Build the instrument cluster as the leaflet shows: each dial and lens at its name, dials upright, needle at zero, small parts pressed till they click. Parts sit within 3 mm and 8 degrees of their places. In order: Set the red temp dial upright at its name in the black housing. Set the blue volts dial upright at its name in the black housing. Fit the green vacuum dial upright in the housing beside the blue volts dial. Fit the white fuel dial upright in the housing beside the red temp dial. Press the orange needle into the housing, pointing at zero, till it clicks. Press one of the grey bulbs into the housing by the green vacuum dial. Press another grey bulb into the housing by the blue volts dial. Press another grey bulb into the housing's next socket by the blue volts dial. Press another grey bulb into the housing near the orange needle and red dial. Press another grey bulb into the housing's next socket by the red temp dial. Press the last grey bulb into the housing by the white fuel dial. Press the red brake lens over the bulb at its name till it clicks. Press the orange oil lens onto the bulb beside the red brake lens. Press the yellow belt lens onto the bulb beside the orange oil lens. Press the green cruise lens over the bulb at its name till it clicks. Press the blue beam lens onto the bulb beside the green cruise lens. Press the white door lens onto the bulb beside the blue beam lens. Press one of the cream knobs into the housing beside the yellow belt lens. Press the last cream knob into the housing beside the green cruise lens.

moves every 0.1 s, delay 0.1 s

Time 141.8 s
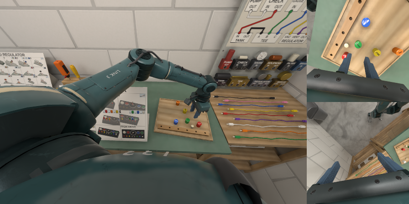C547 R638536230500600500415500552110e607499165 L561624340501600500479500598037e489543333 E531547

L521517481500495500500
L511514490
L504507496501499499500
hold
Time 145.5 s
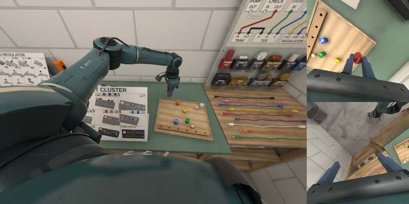C547 R638535230500600500415500552110e607499165 L524612376501600500479500598023e462537341 E531547

L452497526e468496499
L451497525e469496498
L450498523500501501500
L449498521500502501500
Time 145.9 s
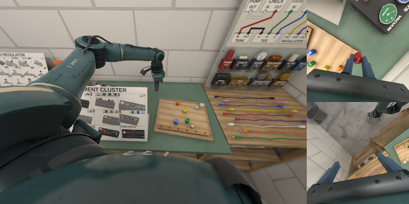C547 R638536230500600500415500552110e607499165 L503611387501600500480500598023e448536341 E531547

L448499518
L447499517501501500500
L447500515501502500500e471500493
L447500513e473499492
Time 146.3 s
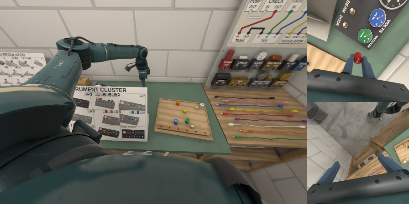C547 R638536230500600500415500552110e607499165 L481610395501600501483499599023e435537339 E531547

L447500511500501500500e474500492
L446501508e475502491
L445500507500501501500e476501490
L445501505500502501500e477500490
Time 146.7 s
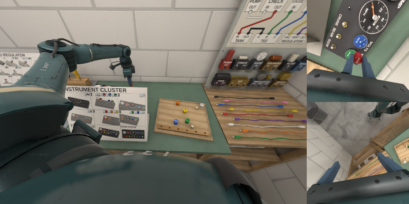C547 R638536230500600500415500552110e607499165 L458611399501600501484499599023e424537335 E531547

L446501503500502500500
L445502501
L446502499500501500500
L446503497500502500500
